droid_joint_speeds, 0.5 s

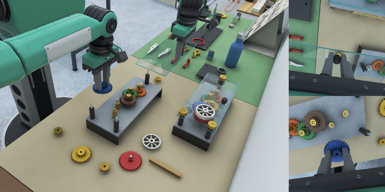R joints 94 37 -90 124 -86 90 -90, 445 -103 121, 1 0 -100, -5 -100 0, 25. L joints 96 41 -89 103 95 -94 62, 578 184 150, 0 0 -100, 0 -100 0, 17. Torso joints 504. Base. Camera 843 -570 605, -35 67 -65, 85 52 9

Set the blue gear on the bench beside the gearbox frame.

[-0.20, 0.00, -0.23, 0.25, -0.35, -0.16, 0.18, 1.00, 0.01, 0.00, 0.01, 0.00, 0.01, -0.01, 0.00, 1.00, -0.007, 0.000, 0.000, 0.000]
